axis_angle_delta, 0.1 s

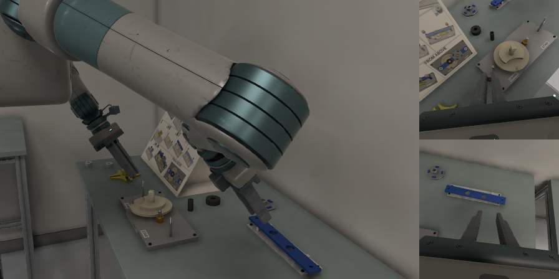R 494 -289 166, 57 3 -82, 6 -100 0, 38. L 333 213 95, 49 -35 -80, -58 -81 -1, 11. Base. Camera 26 -990 592, 41 86 -30, 91 -42 4

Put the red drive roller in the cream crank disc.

right position: 0.0 0.0 0.0
left position: -1.5 -6.2 -0.2; rotation: -0.03 0.02 -1.00 11.3; gripper: 0.0
base: 0.0 0.0 0.0
